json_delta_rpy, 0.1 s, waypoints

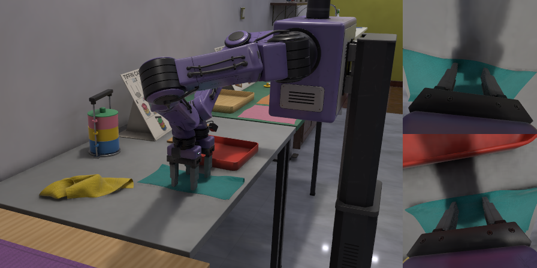R 390 18 17, 0 0 -100, -100 1 0, 56. L 390 124 17, -1 0 -100, 100 -1 -1, 55. Base. Camera -154 1262 577, 38 -88 -30, -92 -40 1

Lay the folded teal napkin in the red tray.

{"right": {"position": {"x": -0.1, "y": 0.0, "z": 0.2}, "rotation": {"roll": 0.4, "pitch": 0.1, "yaw": -0.5}, "grip": 0.59}, "left": {"position": {"x": 0.1, "y": 0.1, "z": 0.3}, "rotation": {"roll": -0.1, "pitch": -0.2, "yaw": -0.6}}, "base": {"forward": 0.1, "left": 0.0, "turn_left": 0.0}}
